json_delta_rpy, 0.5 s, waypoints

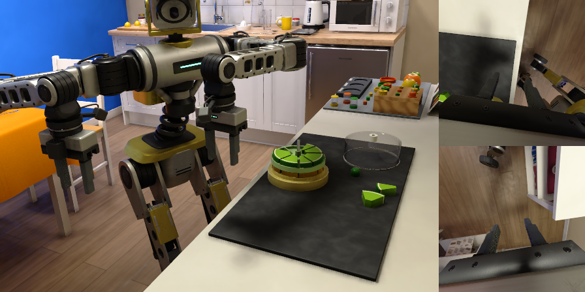R 302 -432 997, 0 0 -100, 89 46 0, 53. L 401 -120 997, 0 0 -100, -96 -29 0, 53. Base. Camera 1134 -669 1411, -74 55 -39, 61 79 -5

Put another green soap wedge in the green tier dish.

{"right": {"position": {"x": 1.7, "y": 1.4, "z": -0.1}, "rotation": {"roll": -0.1, "pitch": 0.1, "yaw": 0.0}}, "left": {"position": {"x": 0.3, "y": 1.7, "z": 0.0}, "rotation": {"roll": -0.1, "pitch": 0.0, "yaw": 0.0}}, "base": {"forward": 0.0, "left": 0.0, "turn_left": -2.9}}
